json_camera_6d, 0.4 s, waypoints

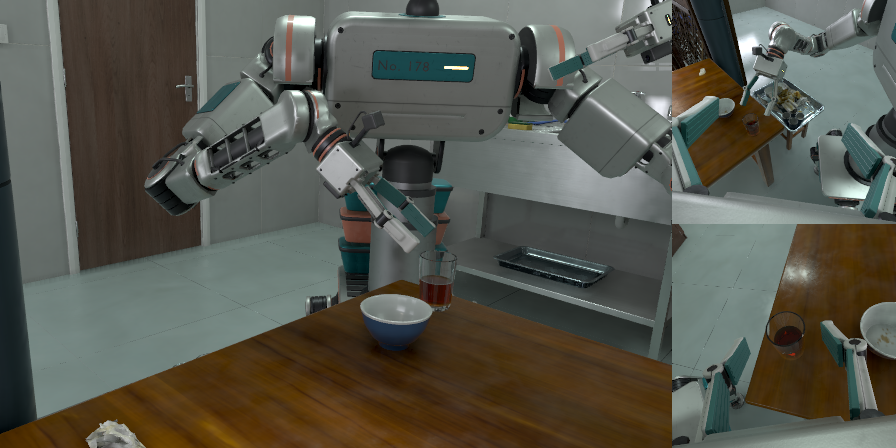R 125 14 884, 69 72 -12, -38 21 -90, 91. L 387 -263 941, -91 41 2, 0 -7 100, 144. Camera 1093, 3 -97 -25
{"right": {"position": [0.125, 0.014, 0.884], "rotation": [0.617, -0.665, -0.420, -0.383, 0.213, -0.899], "gripper": 0.091}, "left": {"position": [0.387, -0.263, 0.941], "rotation": [-0.407, -0.911, -0.062, -0.005, -0.065, 0.998], "gripper": 0.144}}

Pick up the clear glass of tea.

{"right": {"position": [0.153, 0.042, 0.880], "rotation": [0.618, -0.664, -0.421, -0.384, 0.213, -0.899], "gripper": 0.076}, "left": {"position": [0.387, -0.263, 0.941], "rotation": [-0.407, -0.911, -0.062, -0.005, -0.065, 0.998], "gripper": 0.144}}
